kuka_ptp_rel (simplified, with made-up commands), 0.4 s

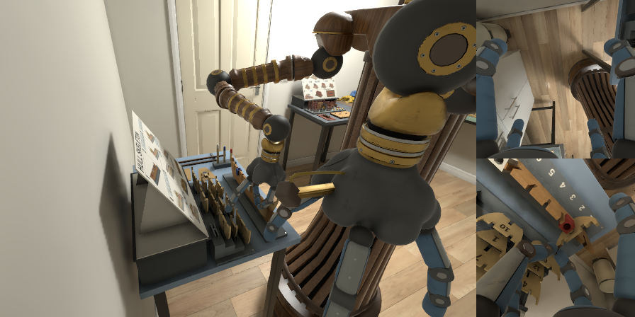R joints 28 79 -106 127 65 -85 12, 481 4 116, 12 0 -99, -1 100 0, 0, tips 0 -9 178, 117 0 177, 0 9 178, -116 0 177. L joints 73 94 -81 116 98 -96 170, 581 410 357, 0 0 -100, 60 -80 0, 195, tips 0 110 179, 110 0 179, 0 -110 179, -110 0 179. Torso joints 392. Base. Camera 812 544 645, -36 -80 -49, -92 39 4

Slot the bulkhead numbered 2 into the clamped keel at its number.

R: PTP_REL {A1 0.02, A2 -0.61, A3 -0.81, A4 -0.42, A5 -0.94, A6 0.39, A7 -0.12}
